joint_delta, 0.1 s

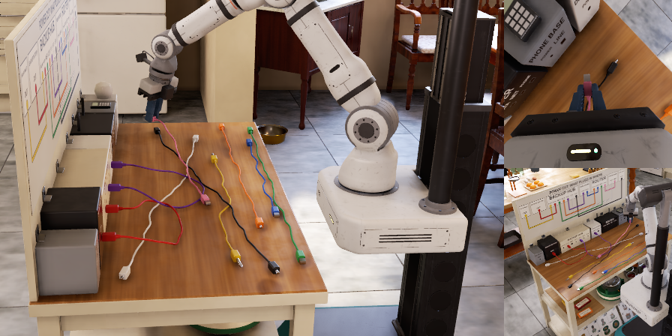R joints 29 33 92 -5 40 16, 611 -317 836, 21 -18 -96, -66 -75 0, 14. Torso joints 347. Base. Camera 555 1654 1471, -11 -92 -37, -99 11 3

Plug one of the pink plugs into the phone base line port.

R510515473544505365486 B500500500
